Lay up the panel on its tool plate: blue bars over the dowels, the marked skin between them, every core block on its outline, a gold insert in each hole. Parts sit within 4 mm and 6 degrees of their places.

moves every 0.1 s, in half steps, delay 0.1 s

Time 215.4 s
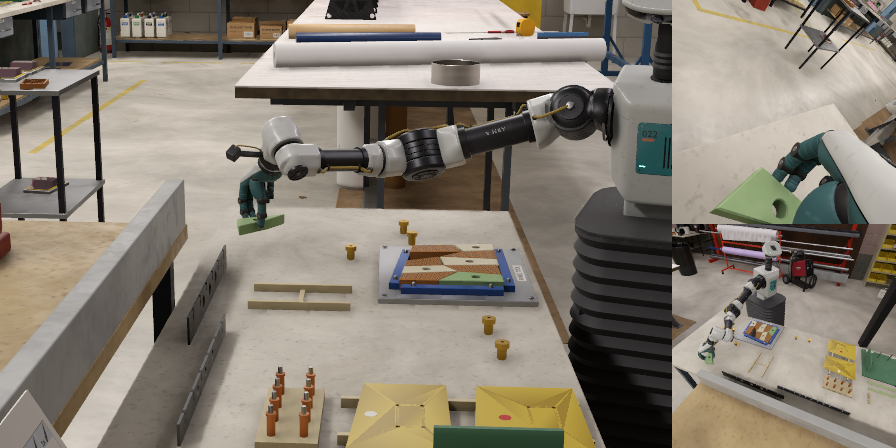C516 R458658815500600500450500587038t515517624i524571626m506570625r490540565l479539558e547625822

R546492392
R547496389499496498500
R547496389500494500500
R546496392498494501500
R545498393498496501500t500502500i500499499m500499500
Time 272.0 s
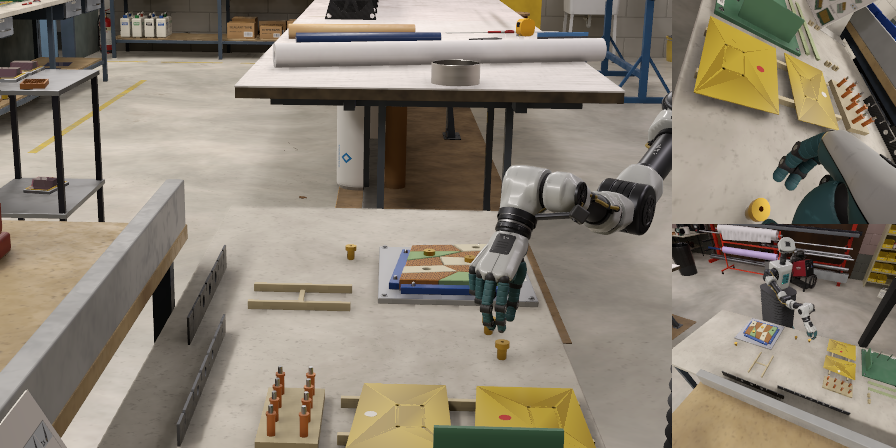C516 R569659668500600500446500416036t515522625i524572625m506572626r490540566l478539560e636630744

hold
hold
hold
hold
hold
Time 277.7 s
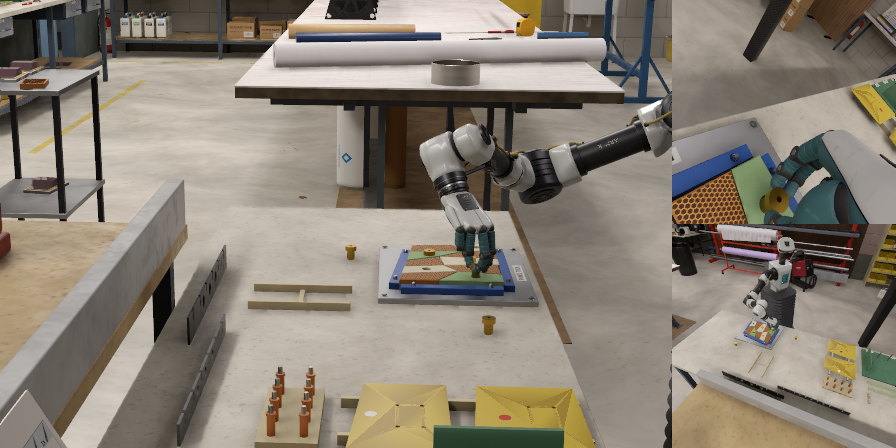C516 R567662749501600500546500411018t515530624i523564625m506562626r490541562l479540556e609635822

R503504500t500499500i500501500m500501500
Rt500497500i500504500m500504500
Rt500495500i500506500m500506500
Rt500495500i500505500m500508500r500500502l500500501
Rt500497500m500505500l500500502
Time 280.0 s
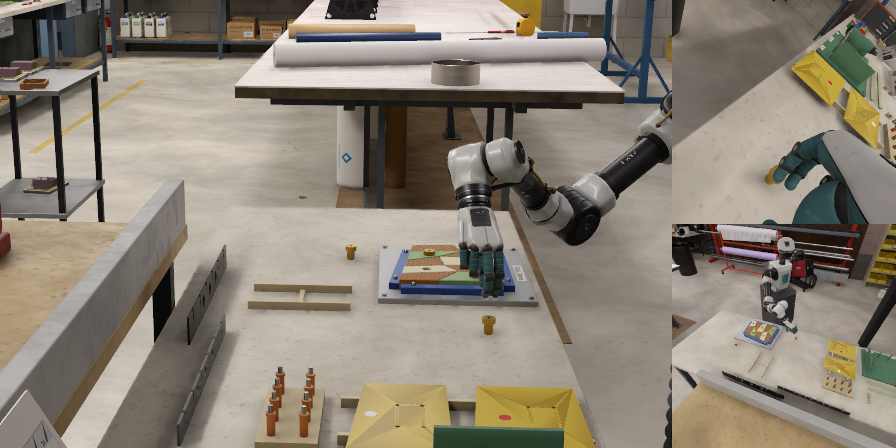C516 R567658704501600500504500400036t515521624i524572626m506573626r491540566l478539559e620643771

R501498460
R502498486
hold
hold
R500518503500502500500
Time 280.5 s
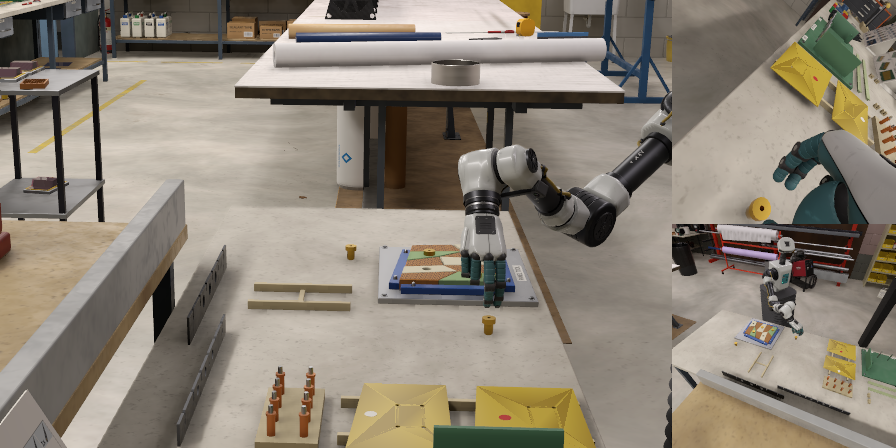C516 R567659697500600500497500400036t515521624i524572626m506573626r491540566l478539559e623642766

R498538501
R498550501
R500538500
R503522500
R504506502
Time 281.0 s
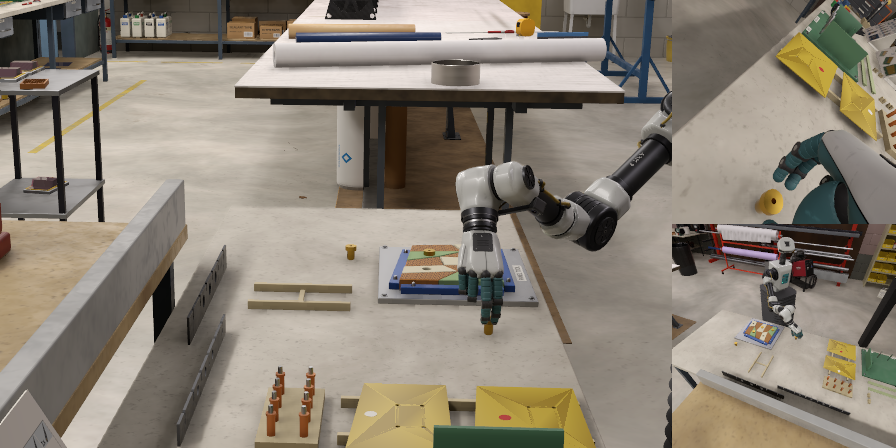C516 R566668697500600500496500400036t515521624i524572626m506573626r491540566l478539559e624645768

hold
Rt500506500i500494500m500494500
hold
Ri500494500m500494500
R503496500t500504500i500494500m500494500
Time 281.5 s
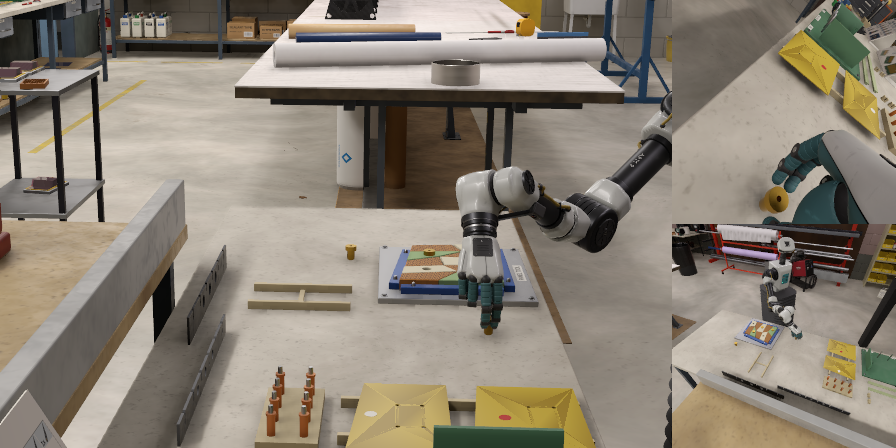C516 R567669697500600500496500400026t515526624i524567626m506567626r491540566l478539559e624645768

Rt500504500i500494500m500494500
Rt500504500i500494500m500494500
Rt500499500i500499500m500494500
Rt500503499i499497499m500498499
Rt501505499r499500498l501500499
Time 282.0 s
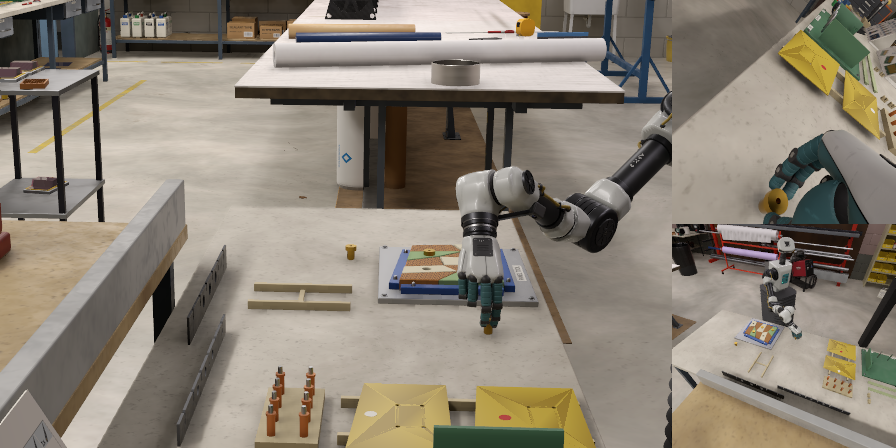C516 R567668697500600500496500400019t515528625i524562626m506561626r491540566l478539559e624645768

Rl501501498
Rr500500497
Rr500501498l500500498
hold
hold
R503478500
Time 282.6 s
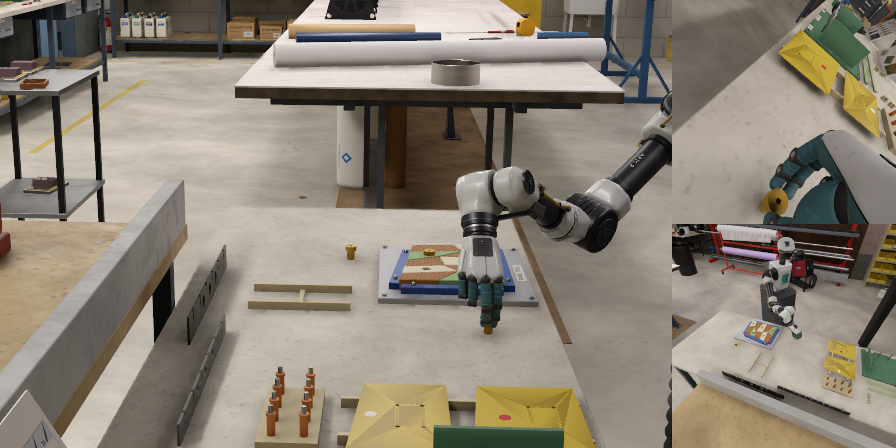C516 R567669697500600500496500400018t515528625i524562626m506561626r490541562l479539556e624645768

R501458504500498500500
R493434515500486500500
R487428526500472500500
R480442534500464500500
R483468534500464500500
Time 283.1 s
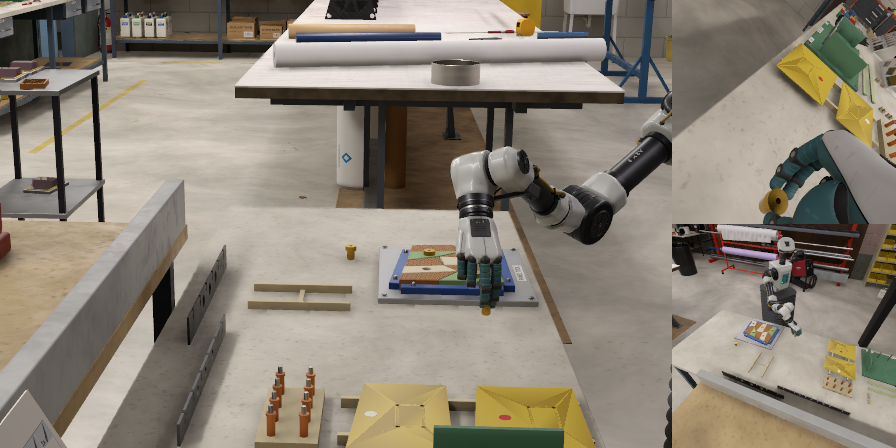C516 R565657700500600500508500400018t515528625i524562626m506561626r490541562l479539556e618636768

R490488524499476498500
hold
R503494500500498500500
hold
hold
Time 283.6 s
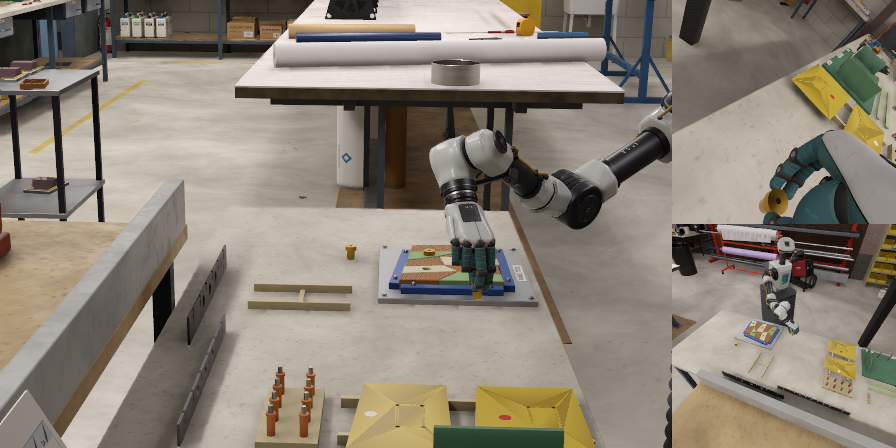C516 R562655704500600500522500402018t515528625i524562626m506561626r490541562l479539556e616633768

B499499495
B495496482
B490493464
B486490448
B484488438
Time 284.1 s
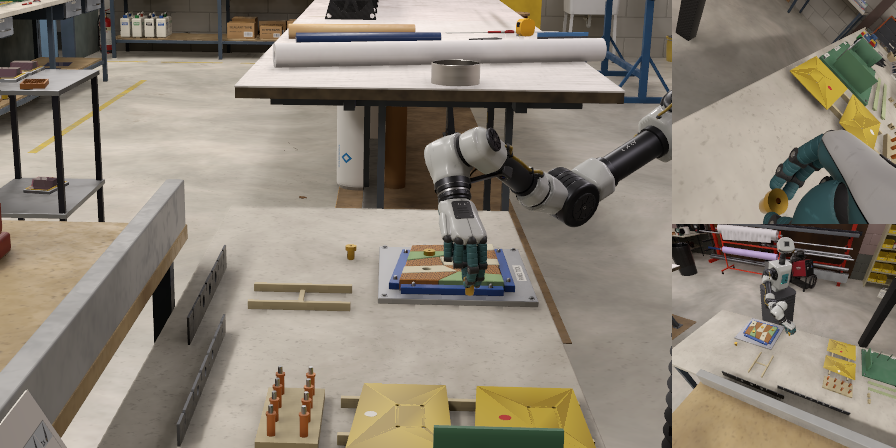C516 R557655717500600500515500401018t515528625i524562626m506561626r490541562l479539556e614633782

B483487436
B485489442
Rt499504499i500497499r500500499l500501499 B488492457
B493495475
hold
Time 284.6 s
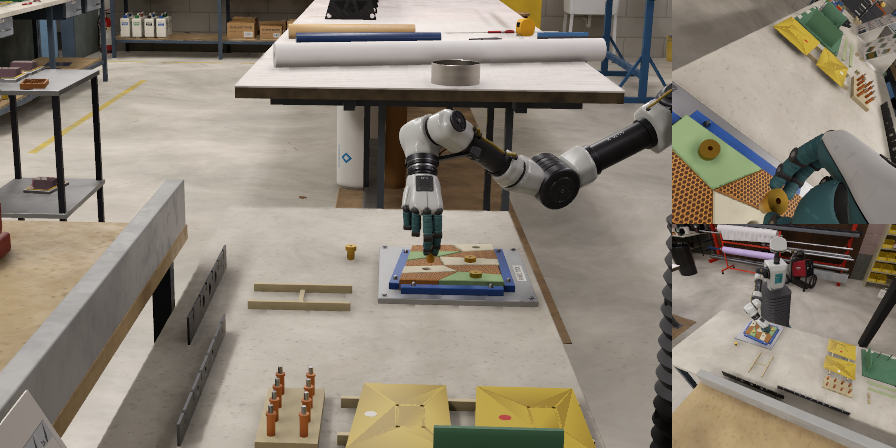C516 R545655761500600500496500400018t514528625i524562626m506561626r490541562l478540556e614633810

hold
hold
Rt502505499
hold
hold
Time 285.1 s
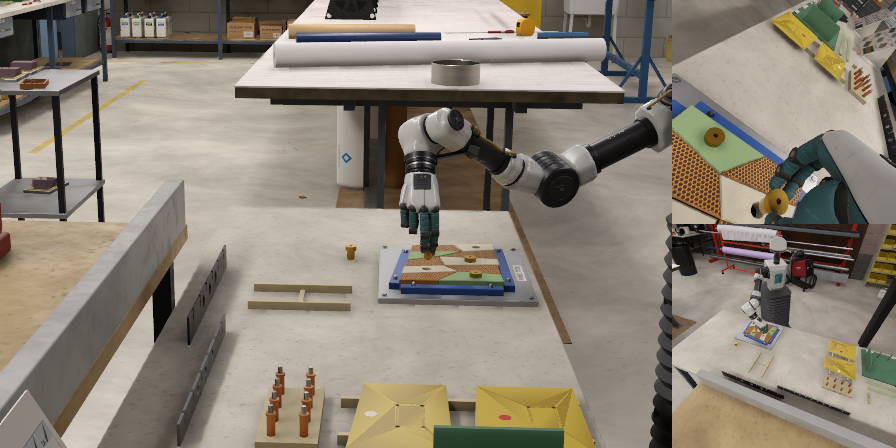C516 R545655761500600500496500400018t514528625i524562626m506561626r490541561l478540555e614633810

hold
hold
hold
hold
R502508496
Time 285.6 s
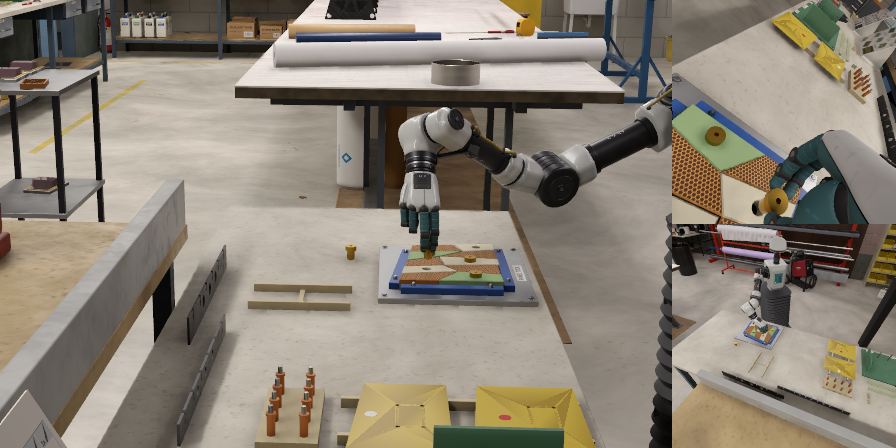C516 R545655762500600500496500400018t515528625i524562626m506561626r490541561l478540555e614633810

R501520494501500502500
R501526494
R502520499
R503516500
R503514500
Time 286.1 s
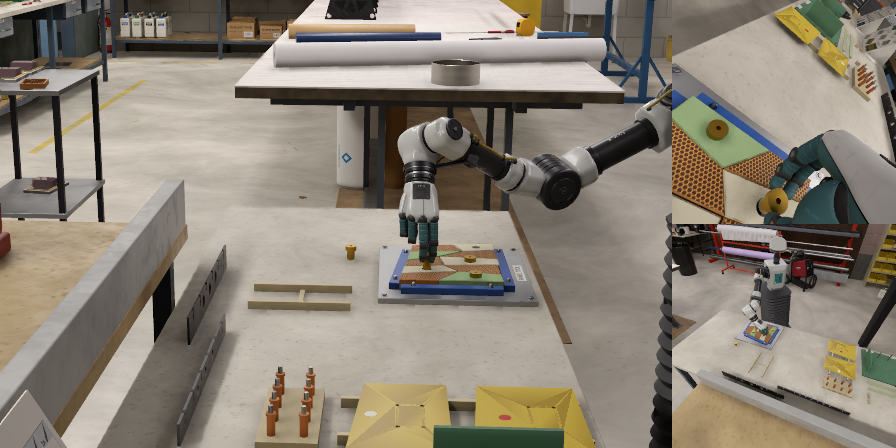C516 R545661761500600500496500400018t515528625i524562626m506561626r490541561l478540555e615635810

R504514502
R504512502t501503499i500498499
R504506502t500501500i500499500m500499500
R503500500t500499500i500501500m500501500
Rt500497500i500503500m500504500
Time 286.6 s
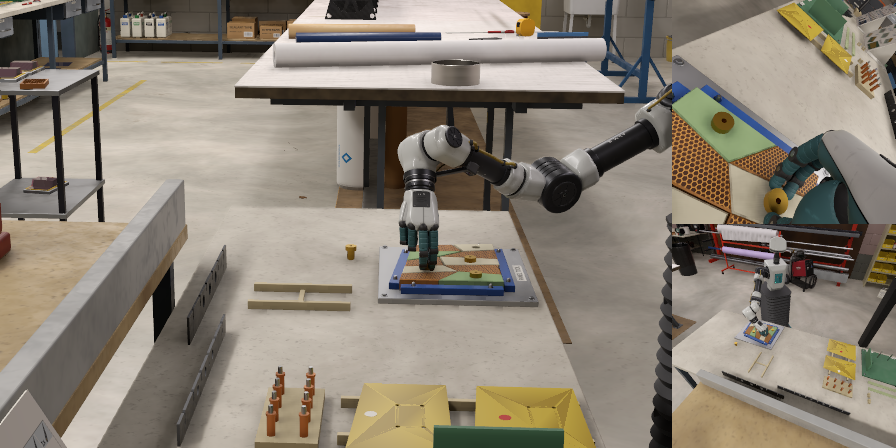C516 R545664761500600500496500400020t515527625i524562626m506561626r490541561l478540555e615636810

Rt500495500i500505500m500506500
Rt500494500i500508500m500509500r500500502l500500502
Rt500497500m500506500
Ri499503500r500500502
Rt500501500r500500502l500500501
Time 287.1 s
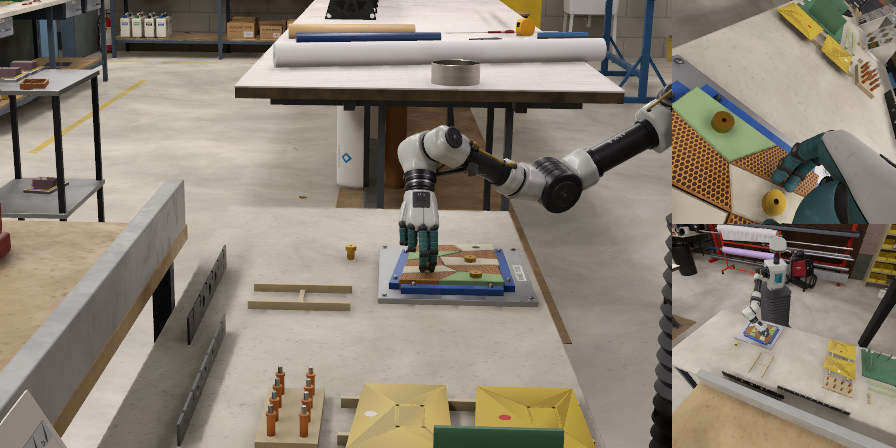C516 R545664761500600500496500400033t515522625i524571626m507571626r490541564l478540558e615636810

hold
Rr500500502l501500501
Rr500499501
Rr500499501
Rl500499501
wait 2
R497476510500506500500
R486460522500514500500
R461462549500534500500
R441482573500550500500t500498500i500502500m500502500
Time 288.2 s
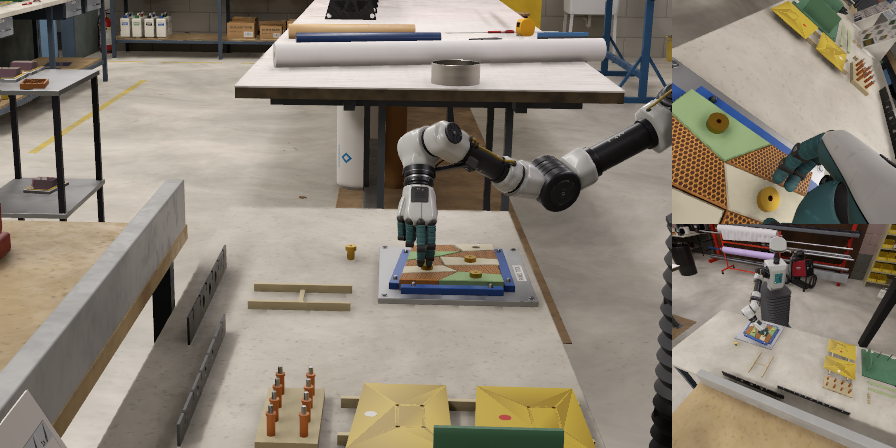C516 R543660763500600500492500400033t515523625i523570626m507571626r490540566l478539559e614635811

R430496588500560500500
R427498588500562500500
R427496588501562502500
R428494585501560502500
R430494585500560503500
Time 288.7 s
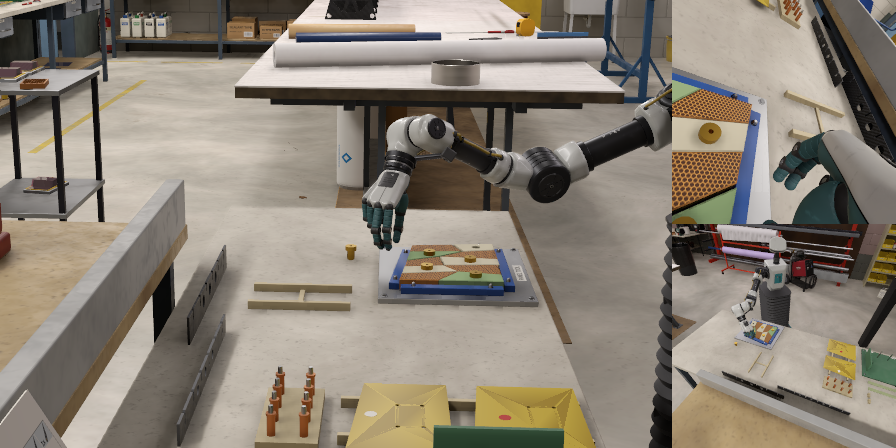C516 R526659783501600500446501416036t515521625i523572626m507573626r490540566l478539559e611632821

R430496585500562503500
R440496574501554502500
R452496561501542502500
R474494533501524502500
R492496513
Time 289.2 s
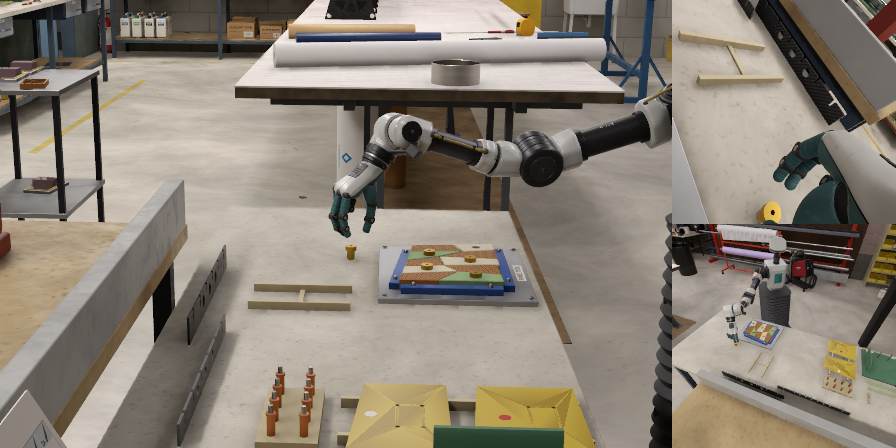C516 R509659804500600500412500452036t515521625i523572626m507573626r490540566l478539559e608622822

hold
hold
hold
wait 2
R507494500
hold
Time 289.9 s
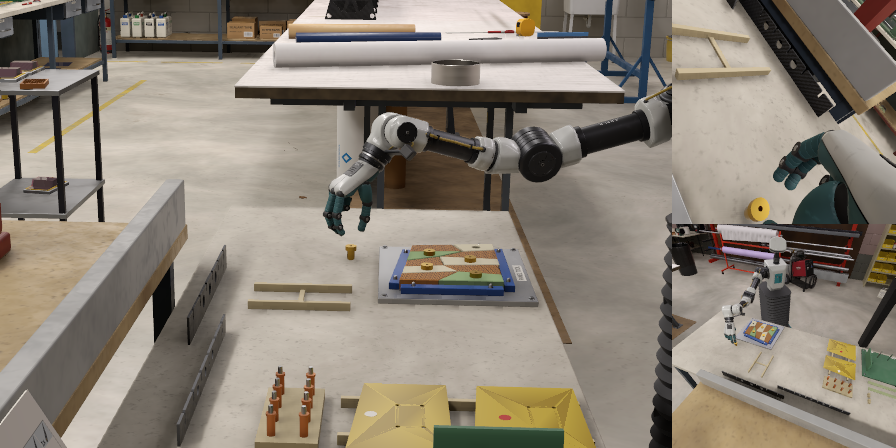C516 R508659804500600500412500453036t515521625i523572626m507573626r490540566l478539559e607622822

hold
hold
R507518503500502500500
R506538505
R505550504
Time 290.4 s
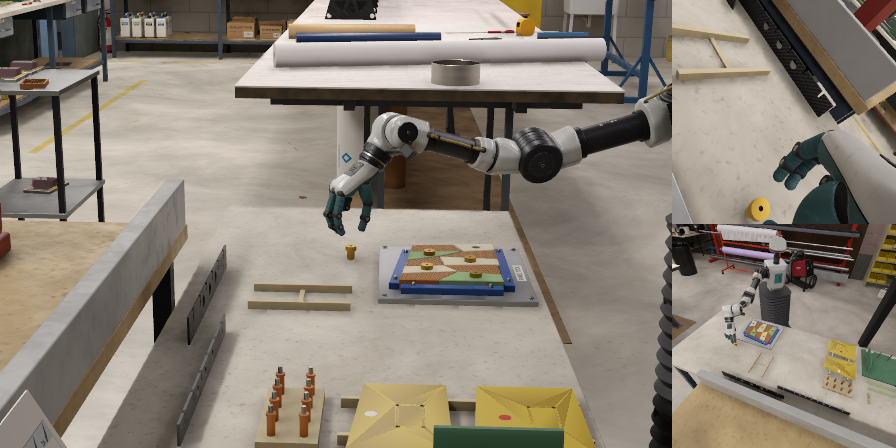C516 R508661804500600500411500454036t515521625i523572626m507573626r490540566l478539559e608624822

R504538502
R506522498
hold
hold
R506494501t500506500i500494500m500494500
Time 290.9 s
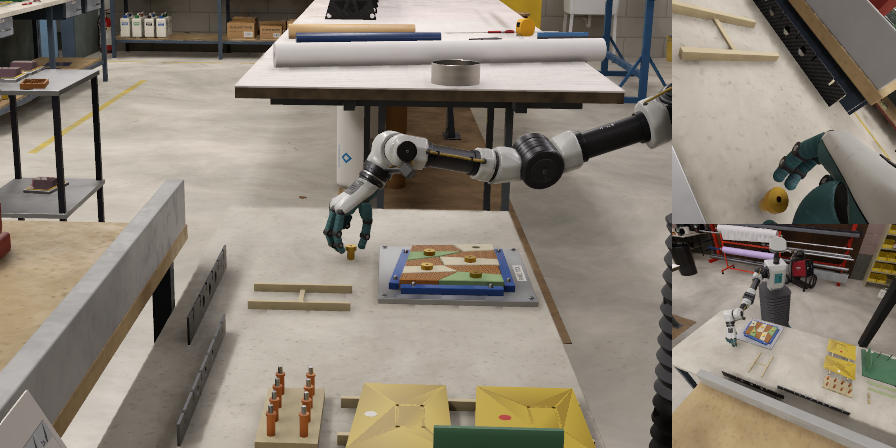C516 R508668805500600500411500454036t515521625i523572626m507573626r490540566l478539559e609626822

R506496501
Rt500506500i500494500m500494500
R506496501t500505500i500494500m500494500
Rt500505500i500494500m500494500
Rt500505500i500494500m500494500
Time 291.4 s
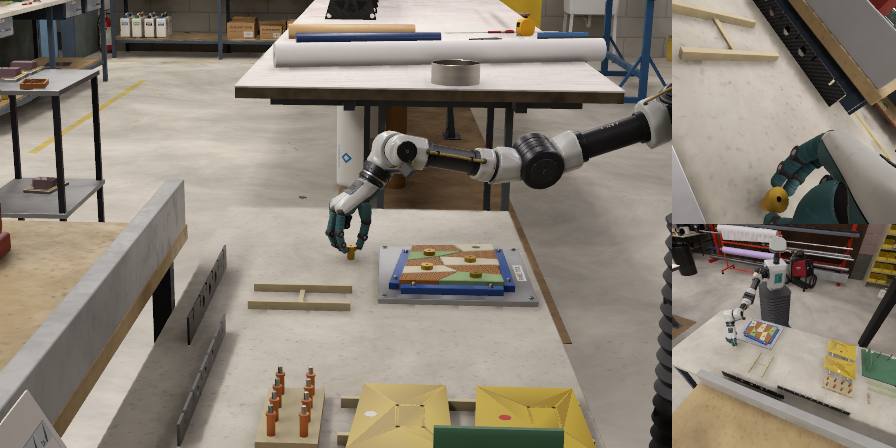C516 R508669805500600500411500454021t515529625i524564626m507564626r490540566l478539559e609626822

Rt500500499i500499499m500494499
Rt501504499i500496499m500498499
Rt501507499r500500498l501500499
Rt501507499r500500497l501500498
Rl501500497
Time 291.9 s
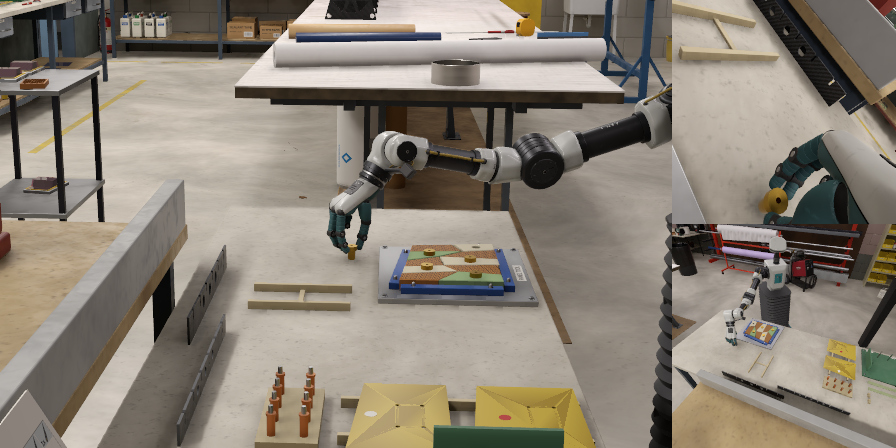C516 R508669805500600500411500454018t515529625i524563626m507561626r490540564l479539558e609626822

Rm500498499r500501498
hold
hold
R507478500
R510458500500496500500
R529440499500484500500
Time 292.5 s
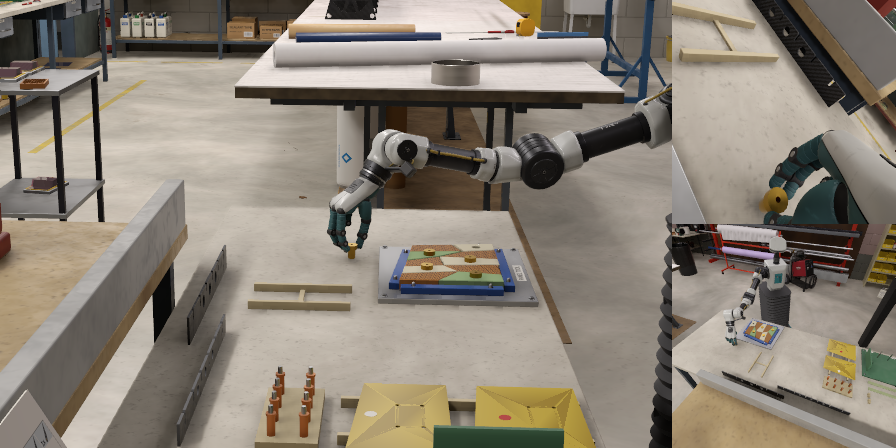C516 R508665805500600500412500453018t515529625i524563626m507561626r490541562l479539556e609626823

R551436496500468500500
R573446495500454500500
R585460496500444500500
R593480496499438498500
R593488493499436498500
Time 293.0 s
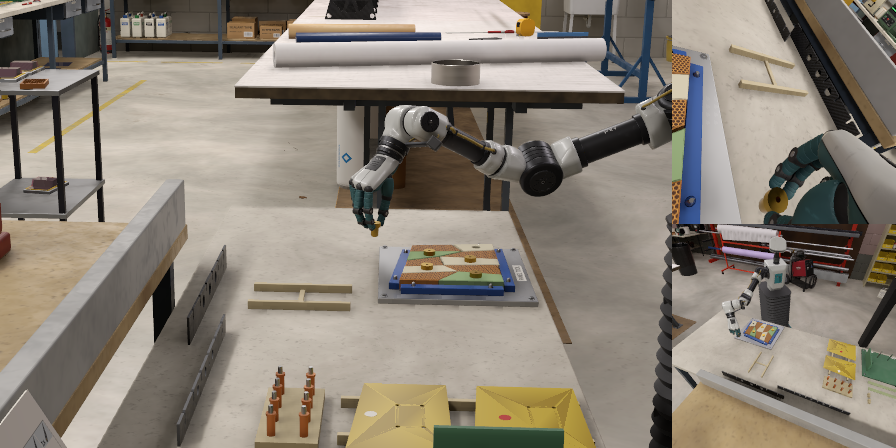C516 R522655804499600501432500427018t515529625i524563626m507561626r490541562l479539556e611632834

R593494493499436498500
R595496492499438498500
R593496493499438498500
R593496493499438498500
R593496493499436498500
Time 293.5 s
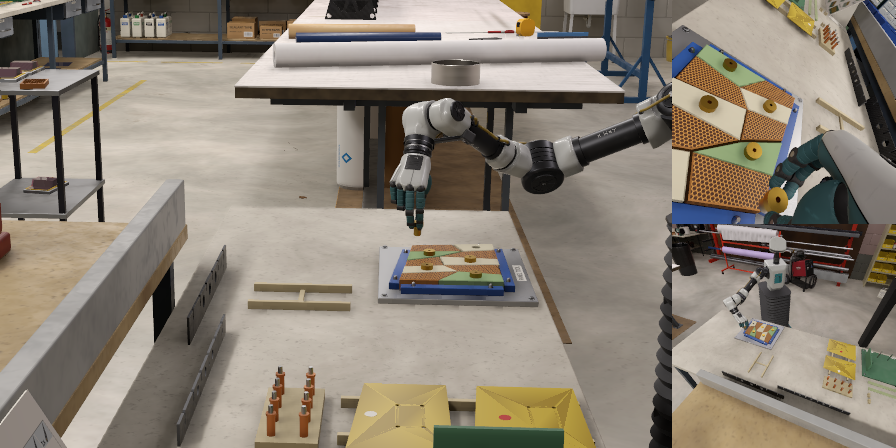C516 R547654801499600501483500401018t515529625i524563626m507561626r490541562l479539556e617635854

R593498493499438498500
R593496493499438498500
R591498494499438498500
R581496494499444498500
R568496496499454498500
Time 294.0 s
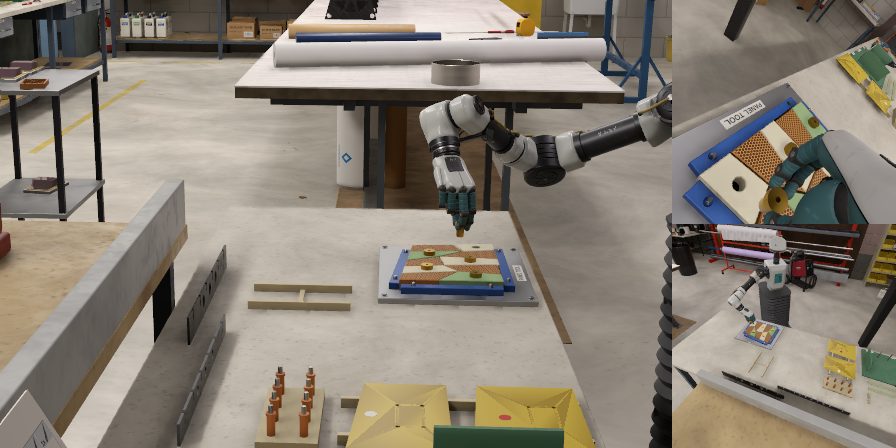C516 R569654800499600500535500406018t515529625i524563626m507561626r490541562l479539556e619634862

R544496496500472497500
R520498498500488497500
hold
hold
hold
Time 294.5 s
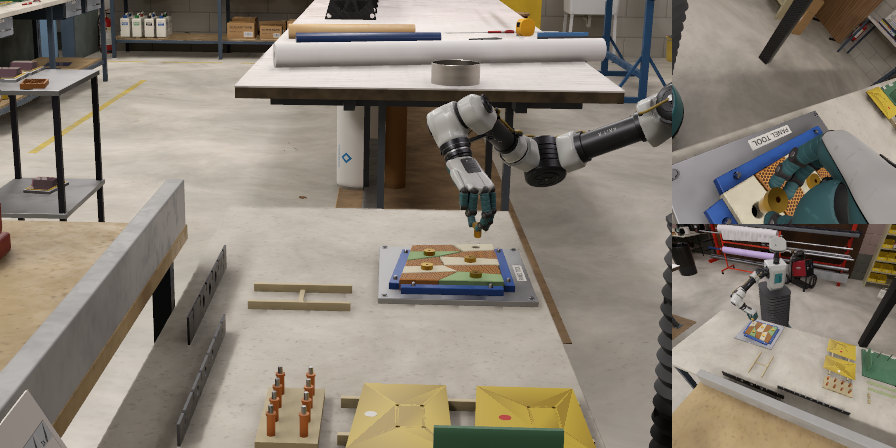C516 R574655799501600500546500411018t515529625i524563626m507561626r490541562l479539556e619635862

hold
hold
hold
R500496500
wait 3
R503512498500498503500
R502528496
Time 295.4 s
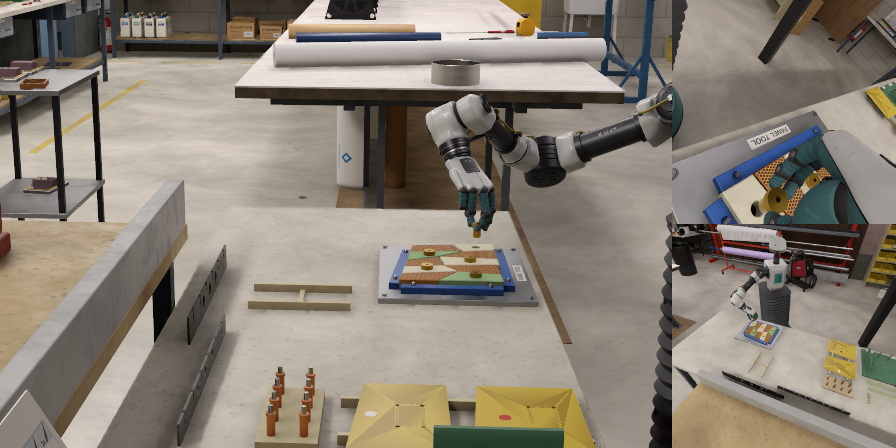C516 R573655799500600500547500412018t515529625i524563626m507561626r490541562l479539556e619635862

R501532494
R500526497
R503522498
R503520500t501504499m500499500r500500499
R503510500t500501500i500499500
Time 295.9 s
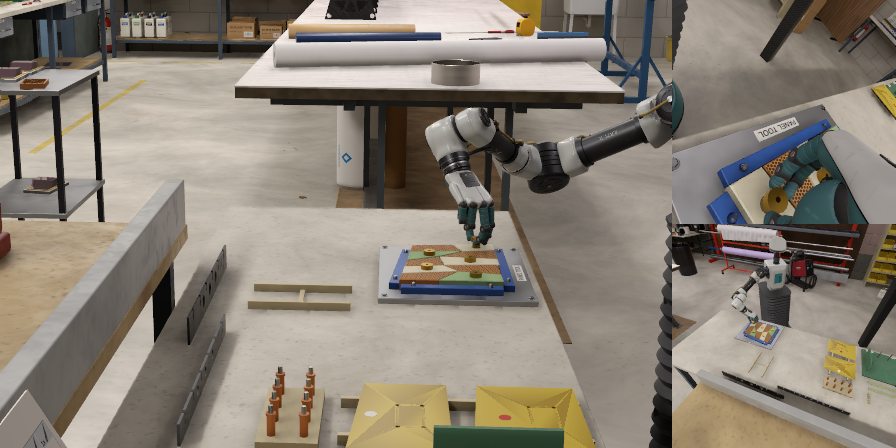C516 R573662798500600500547500412018t515529625i524563626m507561626r490541562l479539556e621638861

R503502500t500499500i500501500m500501500r500500501
Rt500497500i500503500m500503500r500500501
Rt500495500i500505500m500506500
R503496500t500493499i499508499m500508499r500500501l500500502
Rt500496499i499506499r500500502
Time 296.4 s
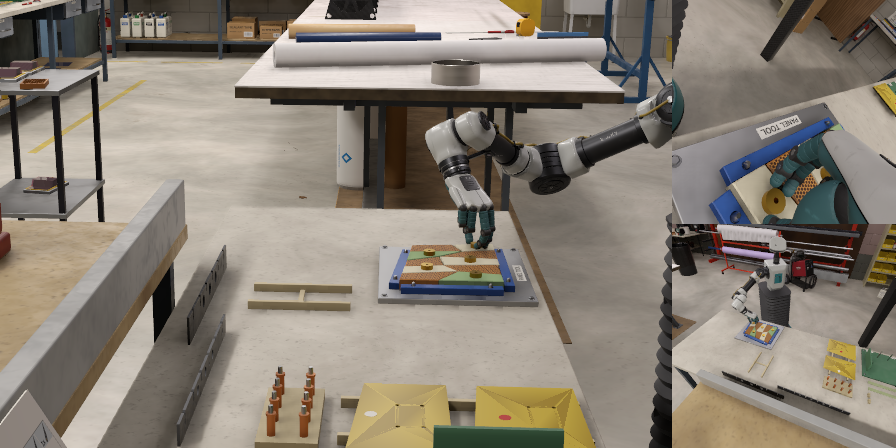C516 R573664798499600500547500412029t515524625i524568626m507567626r490541563l479539557e621639861

Rt500499500i499503500
Rr500500502l500500502
Ri500499500
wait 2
R503474500
R504448499t500495500i500505500m499505501
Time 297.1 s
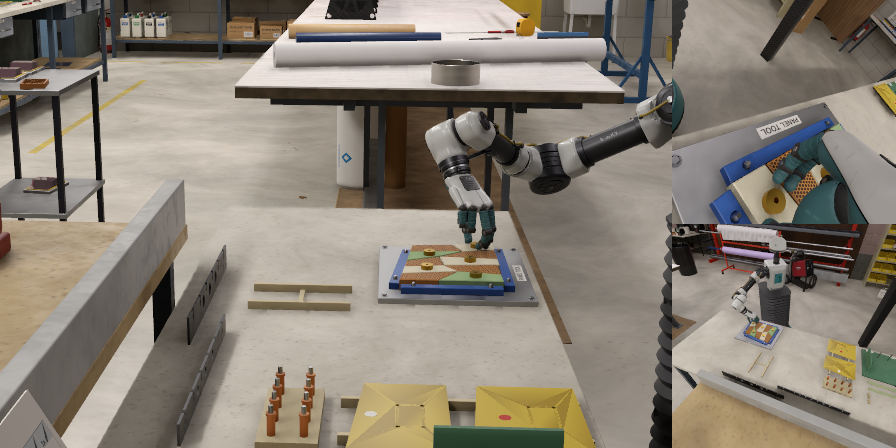C516 R573663798500600500547500412033t515523625i524570626m507571625r490541566l479539559e621638861

R511420495t500487500i500514500m499514501
R524410488m500513500
R546418478
R566436468
R571460465
